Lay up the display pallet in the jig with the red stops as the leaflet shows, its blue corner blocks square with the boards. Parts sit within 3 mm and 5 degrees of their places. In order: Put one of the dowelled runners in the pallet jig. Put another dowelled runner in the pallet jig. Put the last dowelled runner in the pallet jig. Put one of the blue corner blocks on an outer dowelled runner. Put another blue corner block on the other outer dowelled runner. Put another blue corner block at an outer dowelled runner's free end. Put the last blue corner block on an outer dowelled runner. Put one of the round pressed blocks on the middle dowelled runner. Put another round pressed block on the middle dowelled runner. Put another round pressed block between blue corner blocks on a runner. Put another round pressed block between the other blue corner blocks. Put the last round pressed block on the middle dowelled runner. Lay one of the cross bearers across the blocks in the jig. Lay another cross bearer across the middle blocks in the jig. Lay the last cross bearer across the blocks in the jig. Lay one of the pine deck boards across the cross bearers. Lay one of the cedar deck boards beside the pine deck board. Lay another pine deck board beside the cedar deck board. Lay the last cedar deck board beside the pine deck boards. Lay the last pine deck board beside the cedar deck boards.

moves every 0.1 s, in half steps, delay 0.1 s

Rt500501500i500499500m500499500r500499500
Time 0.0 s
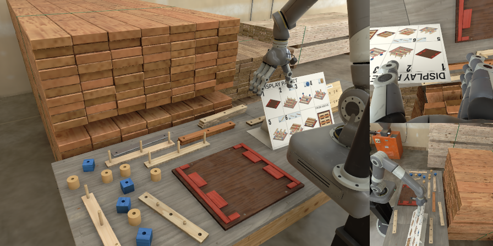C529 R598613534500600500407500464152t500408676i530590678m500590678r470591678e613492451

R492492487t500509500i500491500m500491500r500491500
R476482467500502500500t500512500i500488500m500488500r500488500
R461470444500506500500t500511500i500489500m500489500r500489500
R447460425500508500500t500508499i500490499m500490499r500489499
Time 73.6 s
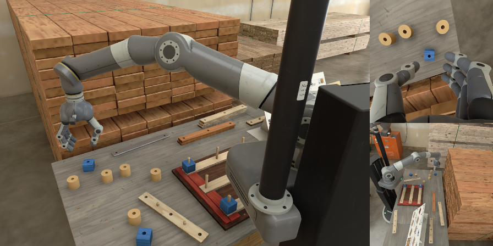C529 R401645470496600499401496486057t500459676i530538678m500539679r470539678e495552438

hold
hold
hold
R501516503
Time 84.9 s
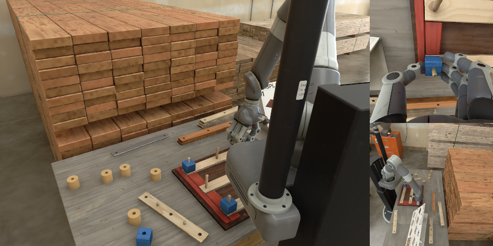C529 R564664500493600496414492449036t500474676i530536676m500532679r470537678e589509459

Rt500497500i500503500m500503500r500503500
Rt500496500i500505500m500503500r500505499
Rt500486500i500508501m500506499r500506500
Rt500488500i500505502m500504499r500503500
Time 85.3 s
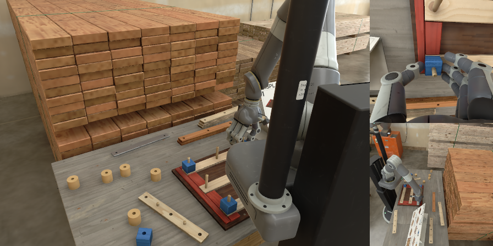C529 R564664500493600496414492449042t500470676i530539676m500536679r470540678e589509459

Ri500502501m500502499r500499500
Ri500497501r500496500
R500496500i500495501
R500474500
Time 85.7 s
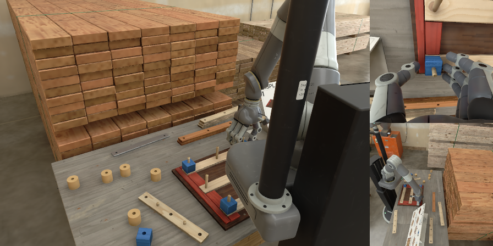C529 R564664500493600496414492449056t500460676i530541678m500539678r470540678e589509459

R498448499
R498422499
R500404500
R502394501
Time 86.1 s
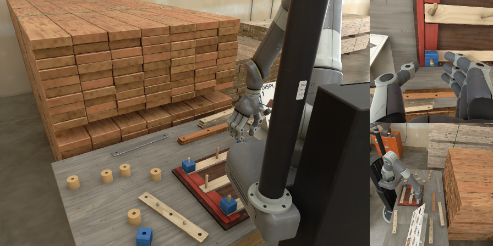C529 R564651500493600497414492449056t500459676i530538678m500539678r470539678e589503450

R500390500
R499388502499500502500
R499388502
R502388501
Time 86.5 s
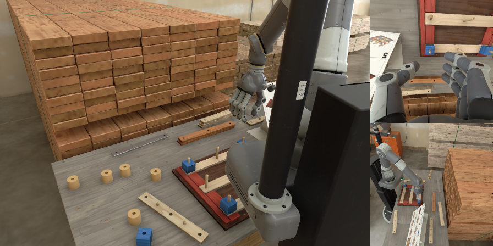C529 R564629500493600497414492449056t500459676i530538678m500539678r470539678e587492432

R501390506
R506392516
R512398532498500499500
R522416556
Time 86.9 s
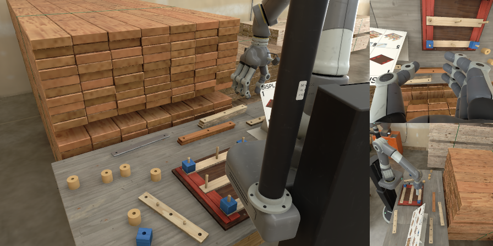C529 R565601502493600497414493449056t500459676i530538678m500539678r470539678e581487418

R532438580499498497500
R541466596
R543486604499500497500
R544496605501500496500
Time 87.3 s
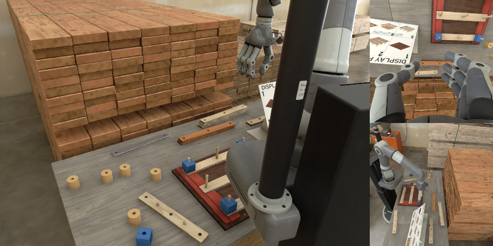C529 R572590520494600497415494448056t500459676i530538678m500539678r470539678e585490426

R544502605503500495500
R544502605
R544502605502498497500
R543504604503498495500
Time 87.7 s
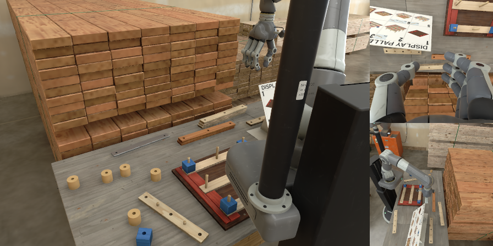C529 R582589543497600497415496448056t500459676i530538678m500539678r470539678e592500445

R542504601
R539502589504500498500
R532502577504500498500
R526502561502500497500
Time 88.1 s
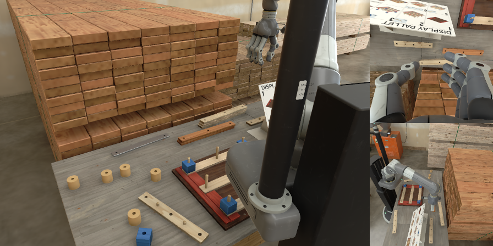C529 R590589562498600498415498447056t500459676i530538678m500539678r470539678e594515464

R518502544502500497500
R509502526
R504500508
hold
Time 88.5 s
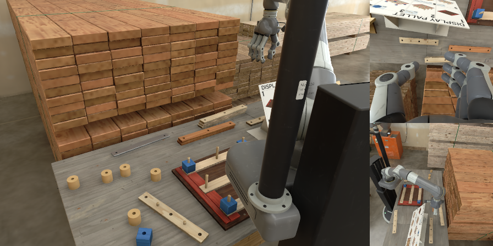C529 R594590572500600499415500447056t500459676i530538678m500539678r470539678e592526474

hold
hold
hold
R486508478500502500500
R468516454500504500500
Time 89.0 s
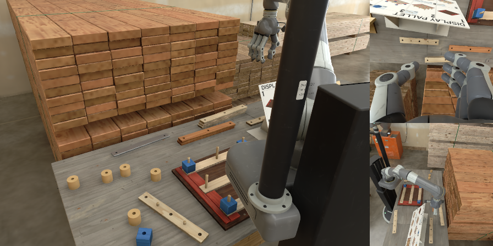C529 R594590572500600500415500447056t500459676i530538678m500539678r470539678e592526473

R457518435500506500500
R451522426500508500500
R445530417500508500500
R441532409499508502500
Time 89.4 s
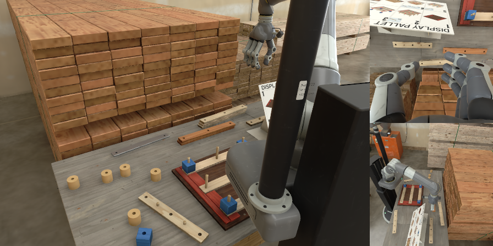C529 R585594559500600500413500451056t500459676i530538678m500539678r470539678e592512461

R437532404499510502500
R437532404499510502500e487456438
R439534405499508502500
R439534405499508502500
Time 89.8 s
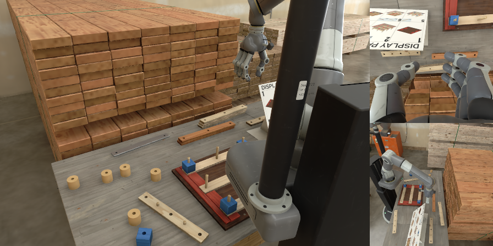C529 R572602538500600500409500458056t500459676i530538678m500539678r470539678e589500446

R436534406499510502500
R436534406497510501500
R436532406497508501500
R438532407499508502500
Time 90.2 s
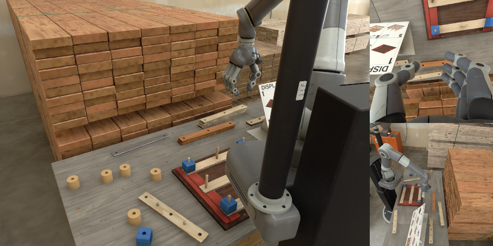C529 R558610517500600500406500465056t500459676i530538678m500539678r470539678e583493434

R438534407499510502500
R438534407499510502500
R438532407499508502500
R439532405499508502500
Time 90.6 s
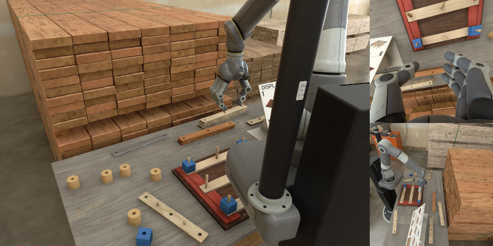C529 R543617496499600500404499472056t500459676i530538678m500539678r470539678e577489424

R439534405499508502500
R438534407499510502500
R436534406499510502500
R436534406499508502500
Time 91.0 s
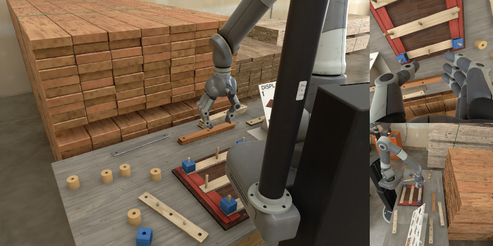C529 R529625475499600500402499479056t500459676i530538678m500539678r470539678e572487417

R438534407498508503500
R438534407498510503500
R438534407499510502500
R438534407499508502500
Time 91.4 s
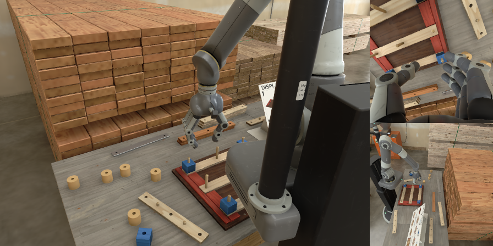C529 R515633453498600500401498486056t500459676i530538678m500539678r470539678e567487416

R438534407499508502500
R438532410499510502500
R442530412498510503500e447516524
R444530416498508503500e442518518
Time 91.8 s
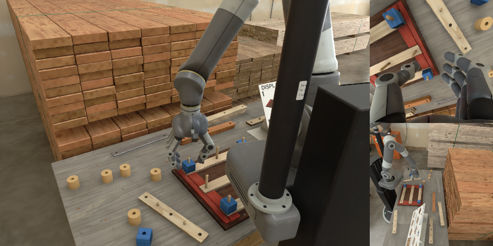C529 R503639435499600500400499492056t500459676i530538678m500539678r470539678e557490420

R446530420499508502500e435520504
R445530417499508502500e431522494
R444530416501508503500e430524486
R444530416501508503500e426526477
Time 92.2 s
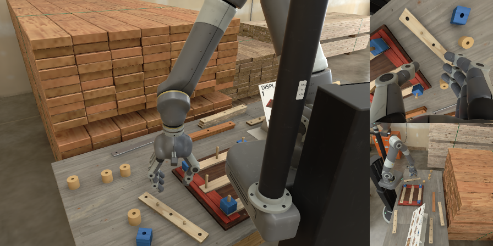C529 R489647414498600500400498500056t500459676i530538678m500539678r470539678e543494422

R442530415499508502500e427528469
R446528420499508502500e433528467
R454524430501508503500
R463520444501506503500
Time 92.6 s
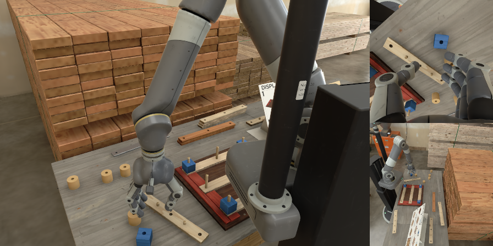C529 R478653397498600500400498505056t500459676i530538678m500539678r470539678e526501415

R473514458499504502500
R484506477
R496502492
hold
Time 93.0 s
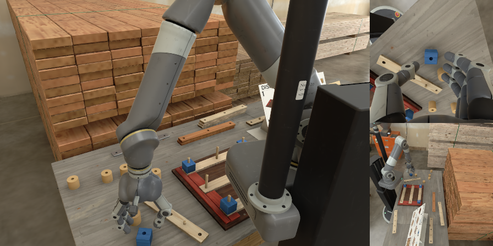C529 R470657385497600501401497510056t500459676i530538678m500539678r470539678e518505410

hold
R500518500
R500538500499500502500
R500548500
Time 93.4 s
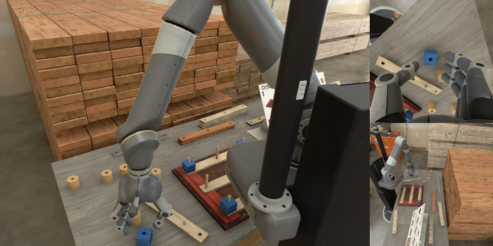C529 R470659385497600500401497510056t500459676i530538678m500539678r470539678e517506410

R501546498501498503500
R501538498
R502526501
R501514503
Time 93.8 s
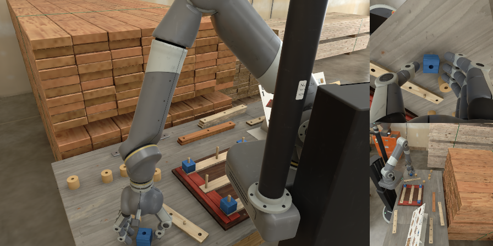C529 R470669385496600500400496509056t500459676i530538678m500539678r470539678e510511407

hold
hold
R501498498
hold
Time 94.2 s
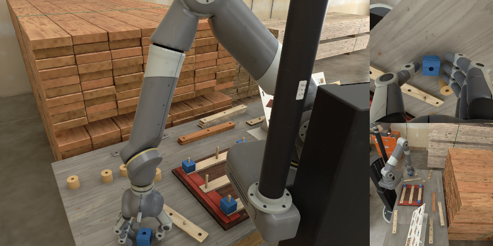C529 R470671385495600500400495509056t500459676i530538678m500539678r470539678e509512406

hold
Rt500509500i500491500m500492500r500492500
Rt500513500i500487500m500488500r500488500
Ri500487500m500488500r500488500
Rt500513500i500489500m500488500r500488500
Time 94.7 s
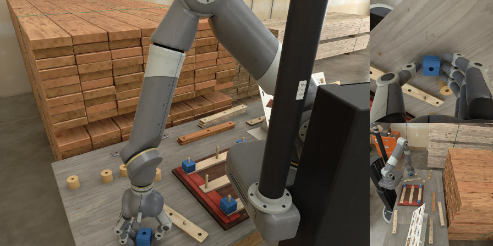C529 R470671385495600500400495509045t500465676i530532678m500533678r470533678e509512406

Rt500501500i500494500m500499500r500495500
Rt500500499i500496499m500500499r500495500
Rt500507497m500495498r500499499
Rt500515495i500496498m500491497r500496498
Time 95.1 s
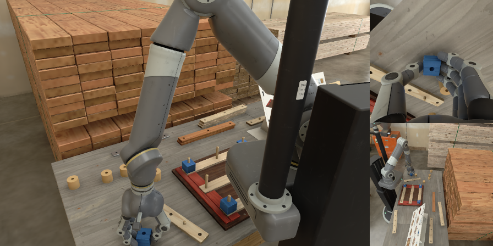C529 R470671385495600500400495509038t500469677i530523678m500530679r470523678e509512406

Rt500518494i500495498m500488497r500495498
Rt500516495
R500488500m500484496
R502470501i500499500
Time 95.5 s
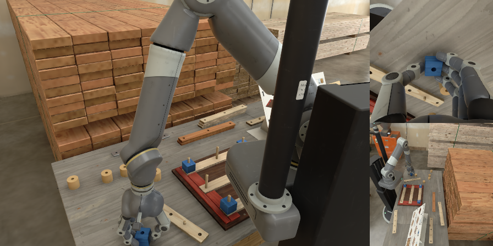C529 R470671385495600500400495509035t500474675i530518676m500532679r470519676e509512406

R507446507m500481495
R514424515500498500500
R533418530500494500500t500514496i500499500m500480495r500498500
R554426549498492499500t500516494i500498499m500479494r500497499
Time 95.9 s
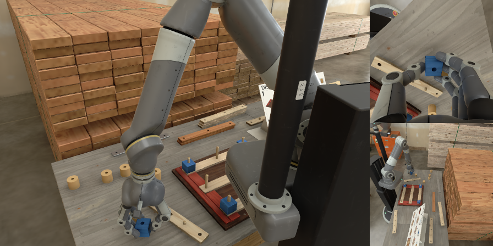C529 R471659387495600501400495508034t500475675i530518676m500532679r470518676e518505409

R570448564498490499500t500517494i500497499r500497499
R579474576501488498500t500517494m500477494r500497499
R579490580501486498500i500498500
R570498582498486499500m500477493
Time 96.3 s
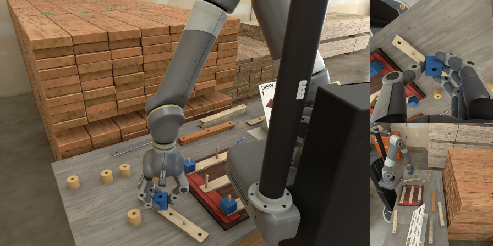C529 R483648398494600500400494502034t500476675i530517676m500533679r470515675e539494415

R556500589498486499500
R542500599501488498500
R542500606501488498500t500515495i500501500r500501500
R551500610500486500500e537498523
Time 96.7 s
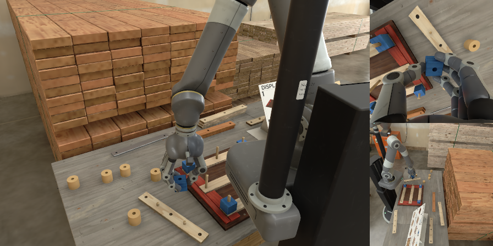C529 R499647420494600499401494490034t500476675i530516676m500533679r470514675e551492422

R564498609502486501500e534496504
R571498602503488499500t500514495i500501501e530494499
R580498593501488498500e529496503
R588498587501488498500e529496503
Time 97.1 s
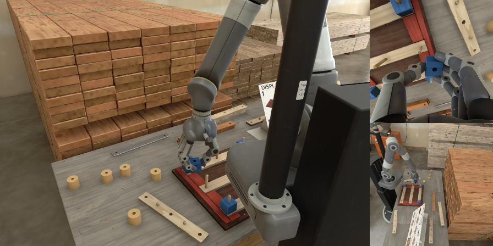C529 R512647444494600498402494480034t500476675i530516676m500533679r470515675e559491426

R597500578503488499500t500513495m500477493e531496504
R604500568503486499500m500478493e534498504
R611498561501486498500e540498505
R613498548501486498500e545498504
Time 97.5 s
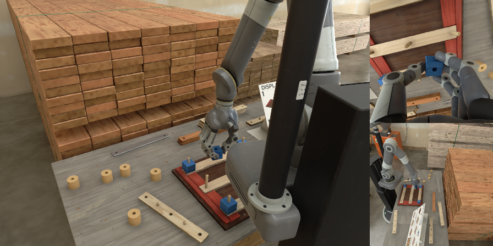C529 R533647461494600498405493470034t500476675i530517677m500533679r470515675e567491428

R612500538501486498500t500513496i500501500m500477493e545500504
R606500533501486498500e543502505
R596498536501486498500e539504510
R588500552501486498500e539510521
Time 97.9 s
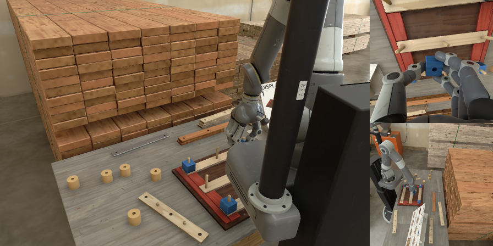C529 R558647471493600497408493460034t500476675i530517677m500533679r470515675e578491429

R584500569500488500500e539516531
R575500571498488499500
R567500562499490497500
R552500548501492498500
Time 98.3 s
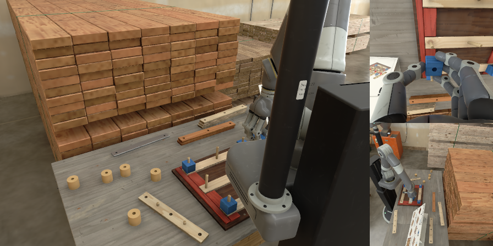C529 R577647485493600496413492452034t500476675i530517677m500533679r470515675e587494436

R538498536501494498500
R521498522501496498500
R507500507
hold
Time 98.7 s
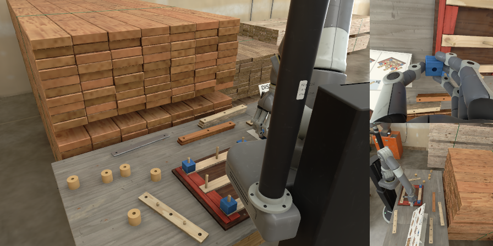C529 R586647493494600496415492447034t500476675i530517677m500533679r470515675e592497440

hold
hold
hold
B494500500
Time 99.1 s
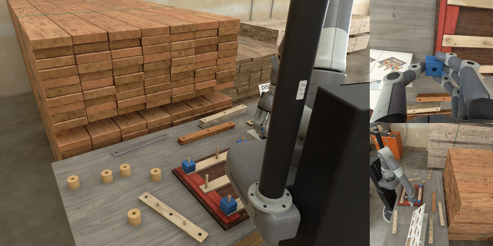C529 R586647493494600496415493447034t500476675i530517677m500533679r470515675e591497440

B481500501
B467500501
B455500500
Rt500512496i500502501m500477493r500501501 B447500500
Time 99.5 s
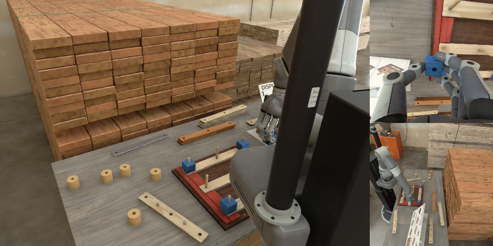C529 R588647483494600496415493447034t500476675i530517677m500533679r470515675e593497432

B444500500
B446500500
B452500500
B462500500
